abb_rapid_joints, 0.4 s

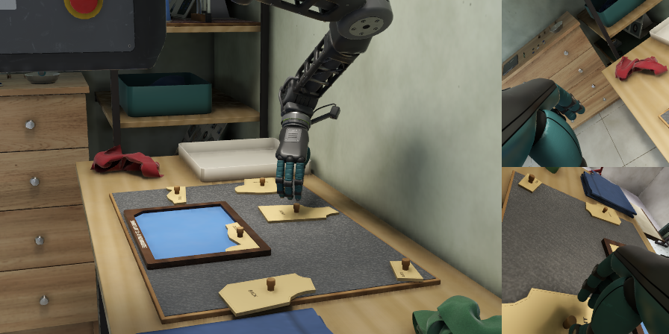R joints 53 74 -88 79 -73 87 29, 327 -514 65, 0 0 -100, -86 50 0, 29, tips 15 25 124, 21 69 125, 4 68 125, -12 69 122. L joints 26 -9 -37 119 -15 -115 29, 460 -4 332, 0 0 -100, -100 0 0, 96, tips 15 12 123, 21 -106 124, 4 -106 125, -13 -107 122. Torso joints 441. Base. Camera -971 -9 478, 93 -29 -25, -29 -96 1
T_ROB_R: MoveAbsJ [53.0,74.0,-88.0,78.7,-73.2,86.6,29.0], vmax, fine, tool0;
T_ROB_R: g_MoveTo 28.6;
T_ROB_R: Set_thumb [15.3,24.9,124.2];
T_ROB_R: Set_index [21.4,68.7,125.0];
T_ROB_R: Set_middle [4.4,68.4,124.8];
T_ROB_R: Set_ring [-12.5,69.5,121.8];
T_ROB_L: MoveAbsJ [25.9,-8.9,-37.1,119.4,-15.3,-115.0,29.2], vmax, fine, tool0;
T_ROB_L: g_MoveTo 96.0;
T_ROB_L: Set_thumb [15.0,12.0,123.1];
T_ROB_L: Set_index [21.1,-105.7,124.2];
T_ROB_L: Set_middle [4.0,-106.2,125.3];
T_ROB_L: Set_ring [-12.6,-106.9,121.5];
Set_torso [440.5];
Set_base [0.0,0.0,0.0];

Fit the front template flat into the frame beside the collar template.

T_ROB_R: MoveAbsJ [52.9,73.2,-88.0,77.4,-73.4,86.5,28.3], vmax, fine, tool0;
T_ROB_R: g_MoveTo 28.3;
T_ROB_R: Set_thumb [15.5,25.0,123.5];
T_ROB_R: Set_index [21.4,68.1,125.0];
T_ROB_R: Set_middle [4.4,68.6,124.9];
T_ROB_R: Set_ring [-12.5,69.0,121.8];
Set_base [-0.1,0.0,0.0];
